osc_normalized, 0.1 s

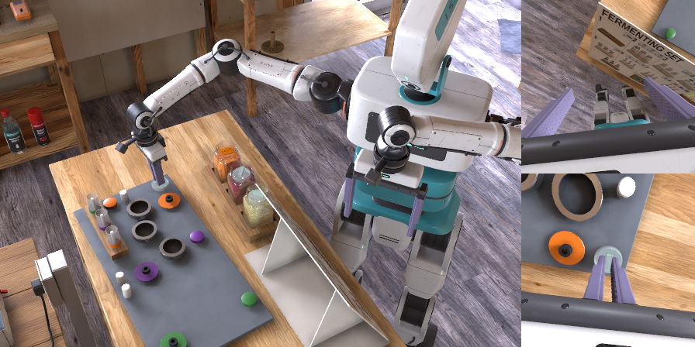R 247 -696 43, -8 5 -100, -52 -86 0, 11. L 440 18 375, 0 0 -100, 0 -100 0, 128. Base. Camera 1362 165 1374, -66 -30 -69, -41 91 -1

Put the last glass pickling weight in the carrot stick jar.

[0.000, 0.000, 0.031, 0.000, 0.000, 0.000, 1.00, 0.000, 0.000, 0.000, 0.000, 0.000, 0.000, -1.00, 0.000, 0.000, 0.000]
